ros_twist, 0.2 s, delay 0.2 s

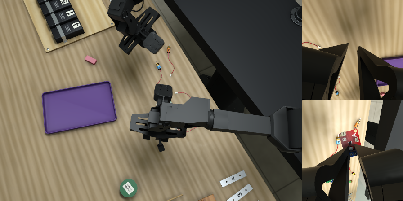R 375 -159 908, -47 13 -88, -87 -22 43, 9. L 532 105 883, 9 -3 -100, 78 -62 9, 16. Camera 652 231 1661, -21 -27 -94, -85 53 4

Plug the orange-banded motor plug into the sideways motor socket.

right_twist: {linear: {x: -0.012, y: 0.044, z: 0.067}, angular: {x: 0.98, y: -0.02, z: 0.59}}
right_gripper: {position: 0.000}
left_twist: {linear: {x: 0.000, y: 0.000, z: 0.000}, angular: {x: 0.00, y: 0.00, z: 0.00}}
left_gripper: {position: 0.016}
